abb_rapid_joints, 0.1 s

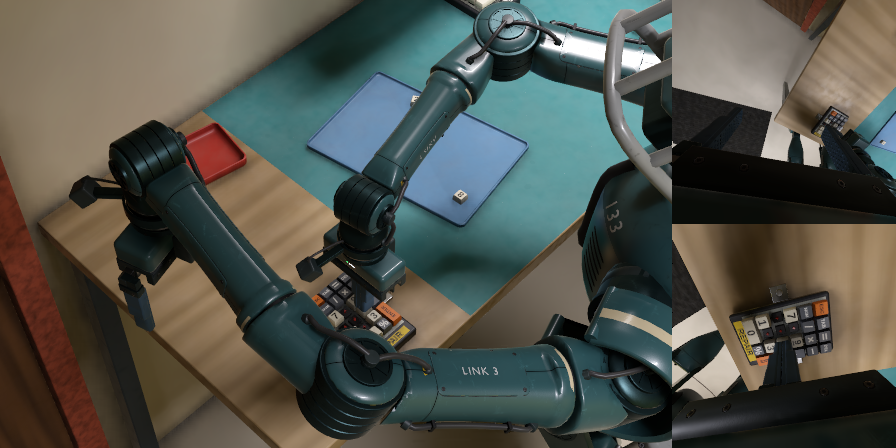R joints 94 -5 -104 78 -83 77 9, 415 105 53, 0 0 -100, 96 -29 0, 0. L joints 120 43 -103 64 -73 106 -159, 536 339 307, 0 0 -100, 0 -100 0, 110. Torso joints 387. Base. Camera 0 896 1340, 31 -54 -78, -88 -48 -2
T_ROB_R: MoveAbsJ [93.9,-5.1,-104.0,78.4,-82.9,76.8,8.8], vmax, fine, tool0;
T_ROB_R: g_MoveTo 0.0;
T_ROB_L: MoveAbsJ [119.8,42.7,-103.4,64.2,-73.5,105.8,-158.7], vmax, fine, tool0;
T_ROB_L: g_MoveTo 110.0;
Set_torso [386.6];
Set_base [0.0,0.0,0.0];

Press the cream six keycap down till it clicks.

T_ROB_R: MoveAbsJ [93.8,-5.1,-104.0,78.3,-82.9,76.8,8.8], vmax, fine, tool0;
Set_base [-0.1,0.0,0.0];
